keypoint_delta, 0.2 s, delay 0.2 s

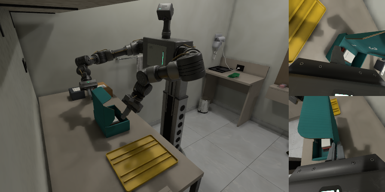R -328 459 919, 41 64 -64, -84 0 -54, 5. L -107 493 751, -53 84 -11, -74 -39 55, 0. Base. Camera 633, 1 43 90, 100 -2 0

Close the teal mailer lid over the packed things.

R500500500503500502496500497 L484492424451454501449468524 B500500500
